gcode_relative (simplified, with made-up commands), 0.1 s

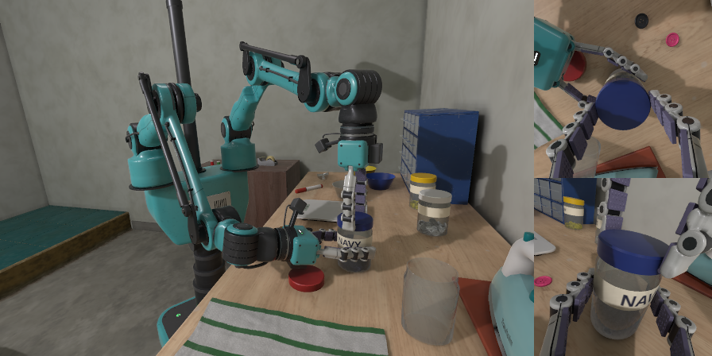R 734 84 50, 30 93 -20, 95 -31 0, 68. L 733 80 118, 0 0 -100, -41 91 0, 73. Camera 1093 -366 349, -81 53 -25, 55 83 -6

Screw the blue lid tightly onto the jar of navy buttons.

T1 G91 G1 X0.0 Y0.0 Z0.0 A0.0 B0.0 C0.0 S58.6
T2 G91 G1 X0.1 Y0.1 Z-1.2 A0.3 B0.3 C-2.5 S62.9
